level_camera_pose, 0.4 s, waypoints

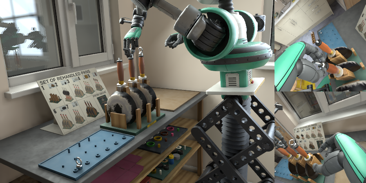R 186 107 1472, -50 47 -72, -82 0 57, 21, tips 14 22 125, 15 72 126, 6 43 74, -10 40 66, -22 39 59. L -40 129 1277, 1 100 1, 45 -2 89, 14, tips 16 -33 123, 24 -62 125, 6 -62 124, -10 -41 58, -21 -40 52. Base. Camera 490, -1 25 97, 100 6 0
R547527618450547428418500557021t500500500i500500500m500500500r500500500l500500500 L490532569501600501545498589014t500500500i500500500m500500500r500500500l500500500 B500500500

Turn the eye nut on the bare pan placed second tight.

Rl500501500 L490532569501600501596498528000t501485495i498507497m500507497l500500499
